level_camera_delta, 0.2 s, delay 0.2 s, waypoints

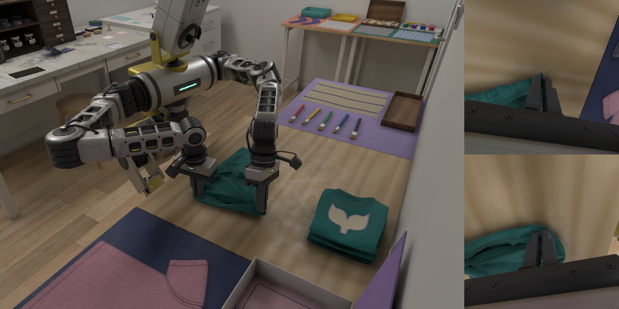R -94 636 753, 2 100 7, -91 -1 41, 5. L 84 622 673, 0 95 -31, -52 -27 -81, 5. Base. Camera 660, 0 56 83, 100 -1 0

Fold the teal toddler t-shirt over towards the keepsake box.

R490475495503501493501 L490485495497501502499 B500500500
